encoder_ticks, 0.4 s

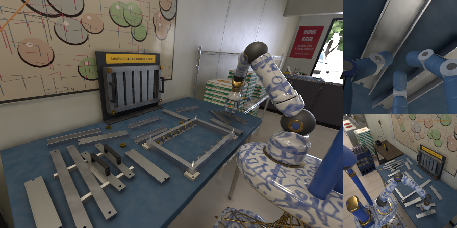R joints 0 40 -53 100 36 59 -140, 425 -290 915, 0 -1 -100, 28 96 -1, 19, tips 0 -18 146, 15 9 146, -15 9 146. Torso joints 501. Base. Camera 67 774 1301, 60 -70 -39, -74 -67 7
2045,2498,1440,3191,2460,2719,453,19,0,-18,146,15,9,146,-15,9,146,501,0,0,2048

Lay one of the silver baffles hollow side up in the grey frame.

2069,2523,1472,3205,2482,2679,434,20,0,-18,147,15,9,146,-15,9,146,501,0,0,2048
